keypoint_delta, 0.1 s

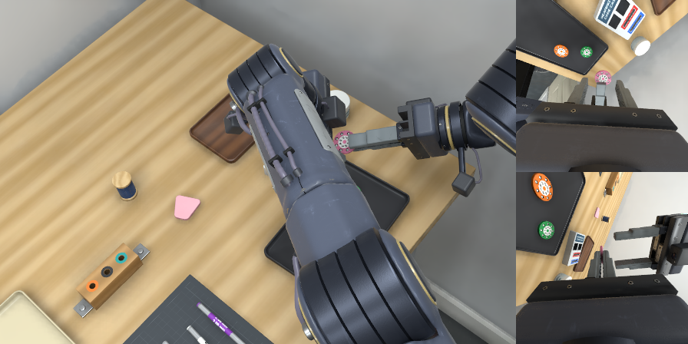R 74 787 556, -94 32 11, -34 -90 -27, 4. L 40 761 548, 38 88 27, 1 -30 96, 52. Camera 922, -8 84 54, 100 9 0

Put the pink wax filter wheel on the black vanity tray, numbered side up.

R500500500498496499502504501 L503506503500501496500498504
